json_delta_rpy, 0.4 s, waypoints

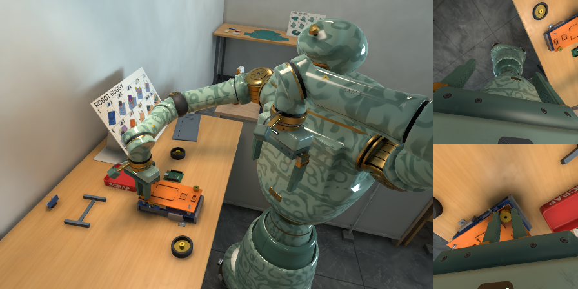R 533 -219 79, 0 0 -100, 38 -92 0, 21. L 333 102 350, 0 0 -100, 0 -100 0, 110. Base. Camera 716 400 728, -49 -66 -57, -84 54 9

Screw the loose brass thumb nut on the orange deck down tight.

{"right": {"position": {"x": 0.2, "y": -0.2, "z": 0.4}, "rotation": {"roll": -0.3, "pitch": 0.0, "yaw": 43.0}, "grip": 0.32}, "left": {"position": {"x": 0.4, "y": -0.2, "z": -0.5}}, "base": {"forward": 0.1, "left": -0.1, "turn_left": 0.0}}
